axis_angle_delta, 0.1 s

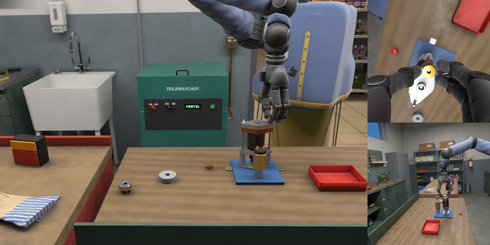R 641 84 208, 0 0 -100, 65 76 0, 26, tips 0 -25 176, 15 23 178, -15 24 178. Base. Camera 1693 438 578, -78 -53 -34, -56 83 -2

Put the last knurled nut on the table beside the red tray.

position: 0.0 0.0 -0.1; rotation: 0.08 -0.43 0.90 1.1; gripper: 1.9; thumb: 0.0 0.2 0.0; index: 0.0 -0.5 0.0; middle: 0.0 -0.4 0.0
base: 0.0 0.0 0.0
